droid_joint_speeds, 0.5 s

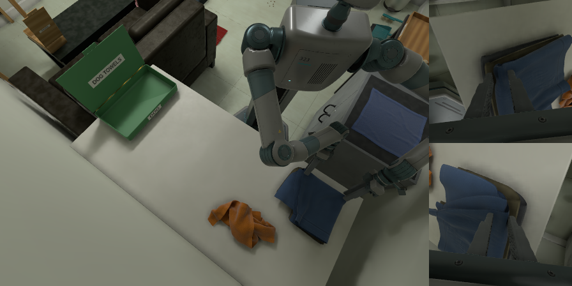R joints 74 -12 -110 107 -132 103 61, 443 137 72, 51 -14 -85, -74 43 -51, 28. L joints 57 71 -83 116 -112 41 -74, 551 325 73, 36 -38 -85, 74 -43 51, 29. Torso joints 779. Base. Camera 722 -350 1112, -34 -1 -94, -10 99 3

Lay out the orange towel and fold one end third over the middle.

[0.18, 0.24, 0.34, 0.15, 0.33, -0.16, -0.16, 0.78, 0.34, -0.17, 0.10, -0.06, 0.36, 0.68, 0.03, 0.78, -0.001, 0.000, 0.000, 0.000]
